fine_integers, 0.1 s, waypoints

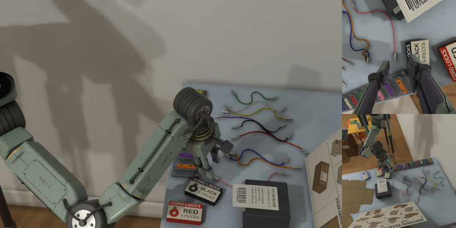R 773 -88 94, 25 16 -96, -64 -71 -28, 36. Base. Camera 575 -969 1015, 8 76 -64, 99 -10 0
77269,-8840,9422,-26927,10559,-2565,3589,0,0,0

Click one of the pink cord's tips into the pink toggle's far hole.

79678,-6842,6946,-28888,11096,-635,3590,-1,-1,0
